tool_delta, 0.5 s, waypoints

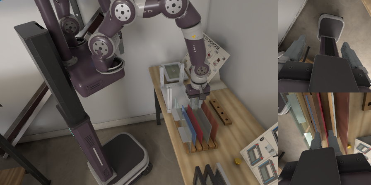R 206 617 608, 0 100 0, 99 0 12, 22. L -201 490 1051, 0 100 0, 64 0 -77, 94. Base. Camera 813, -7 64 77, 99 12 0

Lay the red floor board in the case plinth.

R501499589500500499495 L500500500 B500500500
